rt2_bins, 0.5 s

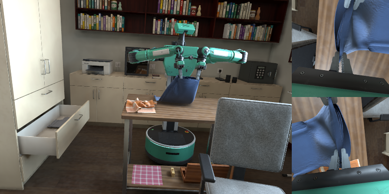R 591 -59 689, 21 14 -97, 98 -1 21, 7. L 591 68 692, 22 -14 -97, -98 -1 -22, 8. Base. Camera 2053 -319 909, -97 0 -26, -2 100 6

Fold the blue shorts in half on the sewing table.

0 88 128 183 128 93 127 243 87 128 183 128 95 127 244 128 128 128
